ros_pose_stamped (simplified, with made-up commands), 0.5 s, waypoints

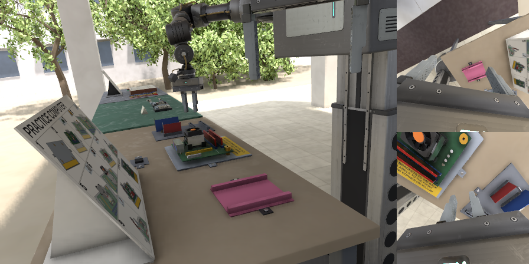R 389 -367 128, 0 0 -100, 71 -70 0, 28. L 510 370 303, 0 0 -100, 69 -73 0, 110. Base. Camera 779 663 334, -36 -90 -26, -91 40 -11
right_pose: {position: {x: 0.3888, y: -0.3669, z: 0.1281}, orientation: {x: -0.923, y: -0.384, z: 0.000, w: 0.001}}
right_gripper: {position: 0.0281}
left_pose: {position: {x: 0.5105, y: 0.3699, z: 0.3032}, orientation: {x: -0.930, y: -0.369, z: 0.001, w: 0.001}}
left_gripper: {position: 0.1100}
base: {forward: 0.0000, left: 0.0000, turn_left: 0.000}

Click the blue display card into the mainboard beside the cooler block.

right_pose: {position: {x: 0.4126, y: -0.5072, z: 0.1238}, orientation: {x: -0.997, y: -0.083, z: 0.002, w: -0.002}}
left_pose: {position: {x: 0.5105, y: 0.3701, z: 0.3025}, orientation: {x: -0.930, y: -0.369, z: 0.000, w: 0.001}}
